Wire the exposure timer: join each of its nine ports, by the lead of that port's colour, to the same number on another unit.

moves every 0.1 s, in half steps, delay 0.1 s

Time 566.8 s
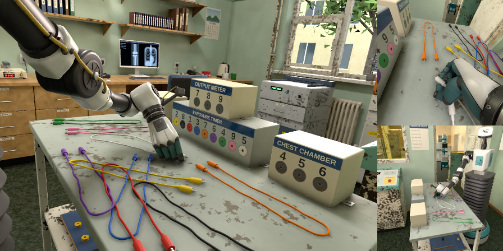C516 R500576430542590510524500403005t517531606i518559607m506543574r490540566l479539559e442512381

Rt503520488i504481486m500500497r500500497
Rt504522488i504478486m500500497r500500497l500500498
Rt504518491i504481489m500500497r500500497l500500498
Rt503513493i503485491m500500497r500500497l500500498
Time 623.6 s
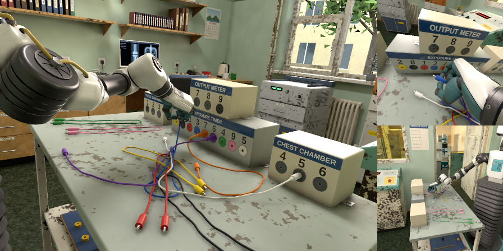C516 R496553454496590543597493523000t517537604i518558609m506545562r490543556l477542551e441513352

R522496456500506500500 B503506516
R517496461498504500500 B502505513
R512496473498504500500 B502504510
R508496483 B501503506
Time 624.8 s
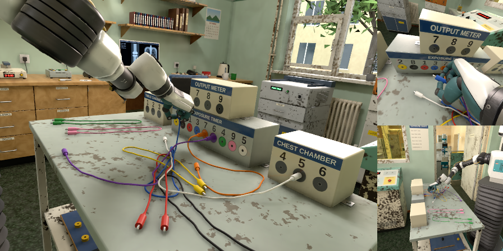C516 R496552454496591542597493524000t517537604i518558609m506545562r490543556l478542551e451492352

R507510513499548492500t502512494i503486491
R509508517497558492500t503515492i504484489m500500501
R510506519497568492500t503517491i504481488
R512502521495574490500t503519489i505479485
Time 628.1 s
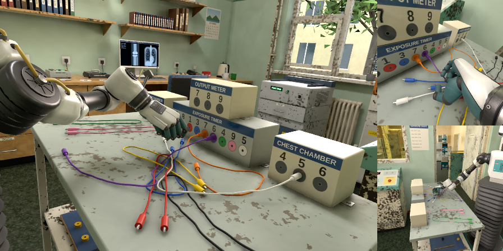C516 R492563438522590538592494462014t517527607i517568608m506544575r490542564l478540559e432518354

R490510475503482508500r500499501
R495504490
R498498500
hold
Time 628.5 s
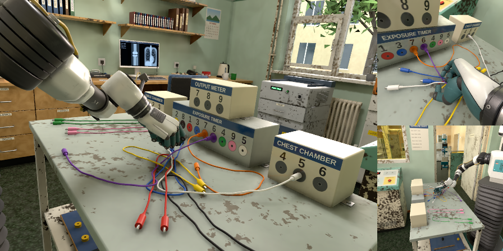C516 R490566432511590543597500475014t518527607i517567608m506544575r490541565l479539559e443499343

hold
hold
hold
R500498502
R500500504
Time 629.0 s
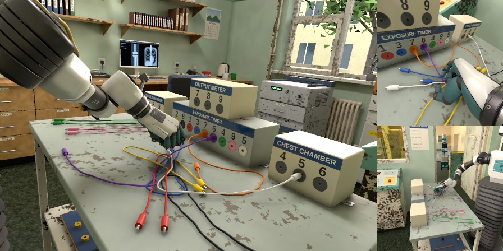C516 R490566432511590542597500475013t518527607i517567608m506544575r490541566l479539559e443499343

hold
hold
hold
R501502508500490500500
R505508516500480500500
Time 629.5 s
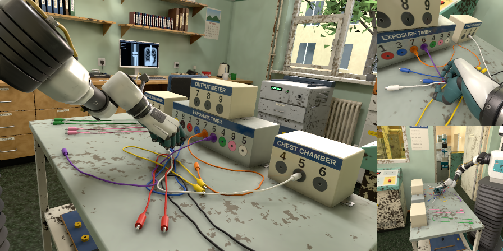C516 R490566433511590542597500475013t518527607i517567608m506544575r490541566l479539559e442500343

R508512523500472500500
R508514525500470500500
R508518527500470498500
R506520527500472498500
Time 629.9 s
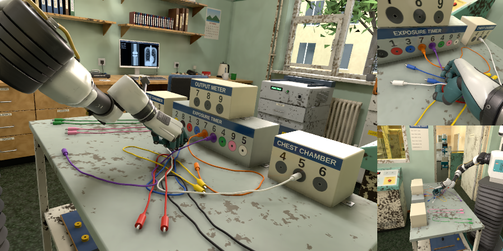C516 R491569437504590543600500492013t518527607i517567608m506544575r490541566l479539559e442501344

R504522520500478500500
R503522514500488500500
R501520510
R499514506500498500500
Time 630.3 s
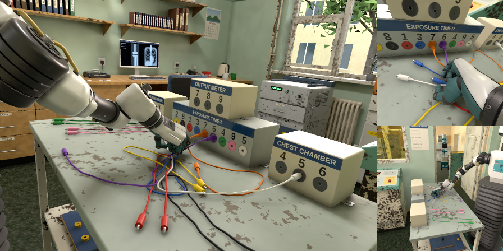C516 R492573440497590543600500506013t518527607i517567608m506544575r490541566l479539559e439508346

R498506502r500500501
hold
Rm500500499
Rr500499500
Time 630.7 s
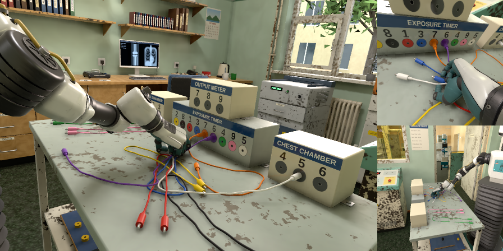C516 R493576441497590543600500508013t518527607i517567607m506544575r490541566l479540560e437510347

hold
Rm500499500
R498504500
Ri500499501r501500500
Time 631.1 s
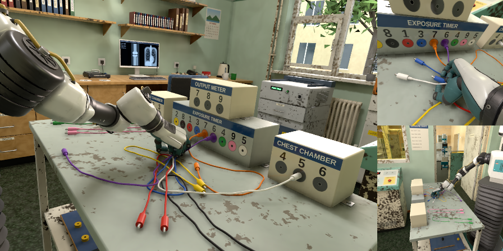C516 R493576441497590543600499508013t517527607i517567607m506544574r490540566l479540560e437510347

hold
Rl500499500
hold
hold
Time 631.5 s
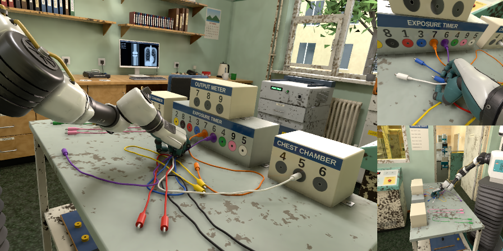C516 R493576441497590543600499508013t517527607i517567607m506543574r491540566l479539559e436511347

Rt500505500i500495501r499500500
hold
Ri501495500
Ri500500499
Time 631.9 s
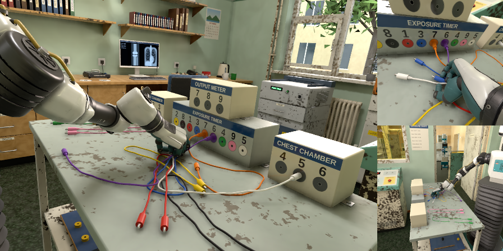C516 R493576441497590543600499508008t518531607i518564608m506543574r490540566l478539559e437511347

Rt500502500i500501500m500501500
Rt500499499i500499500
Rt501504497i501493498m500500499r500501499l500501499
Rt501513493i502485494m500500497r500500497l501501498
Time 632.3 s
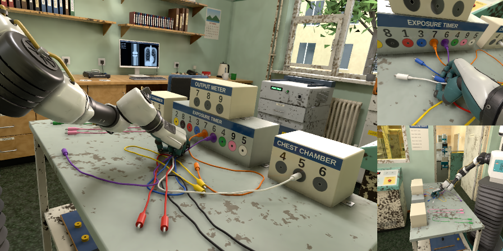C516 R493576441497590543600499508007t518531607i518563607m506544574r490540566l478539559e436511347

Rt502522487i504479487l501501497
Rt503523487i505479487m500500497r500500497
R496502500i505479486m500500497r500500497l501500498
Ri505478486m500500497r500500497l500500498
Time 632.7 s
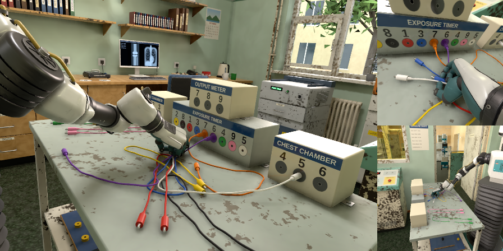C516 R493576441497590543600499508001t519536604i518560607m506544571r490540563l479540557e436511348

Rt502521487i505477485m500500497r500500497l500500498
Ri505477484m500500497l500500498
Rt501521486i506476484m500500497r500501497l500501498
Rt501522485i506476483m500500497l500501498
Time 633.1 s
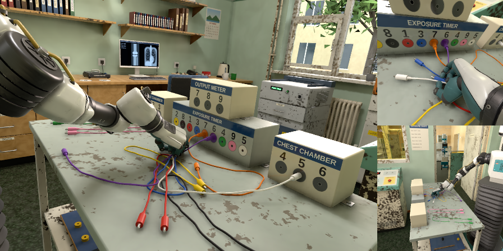C516 R493576441497590544600499508000t520537605i518560608m506544567r490540560l479540554e436511347

Rm500500497r500501497l500501498
Rm500500497l500501498
Rr500501498
Rm500501498
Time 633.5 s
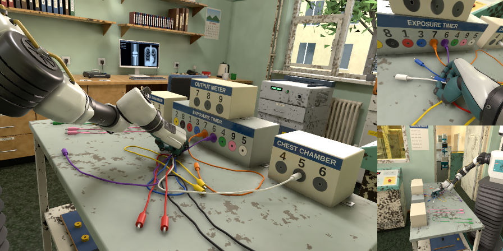C516 R493576441497590544600499508000t521537606i518560608m506545564r490541557l478541552e436511347

Rr500501499
Rr500501499
hold
hold
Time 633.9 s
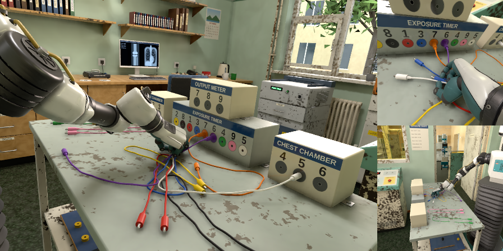C516 R493576441497590544600499508001t521537606i518560608m506546563r490543556l478542551e436511347

R498480500500504502500
R498456504500510504500
R497436516501524508500t501522484i506475481
R496430526505538514500
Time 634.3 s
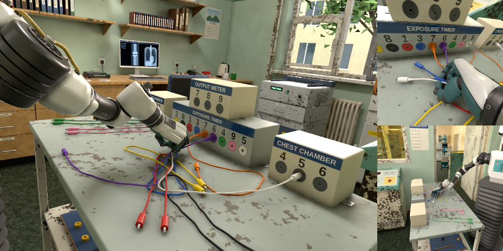C516 R493572441497590544600500505001t521537606i518560609m506546562r490543556l478542551e439507347

R497438536506552519500
R496454542506560521500
R494468546510562521500
R494474548512562519500
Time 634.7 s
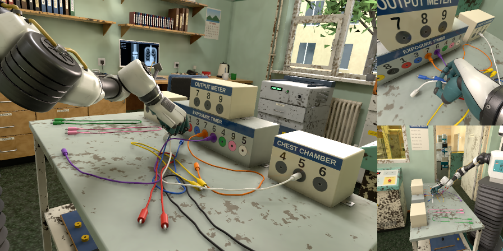C516 R493560448503588548594514468001t521537606i518560609m506546562r490543556l478542551e441510355

R494476542513558515500
R493480538511550513500
R494484528509538509500
R496488520507528507500
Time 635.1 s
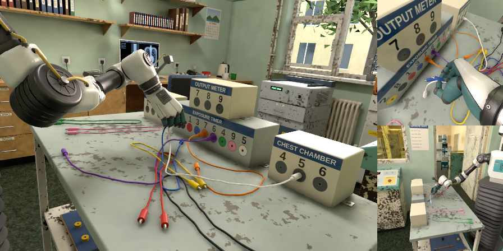C516 R492556457513584553574527438001t521537605i518560609m506546562r490543556l478542551e433523373

R497492510504516502500
hold
R498496500
hold
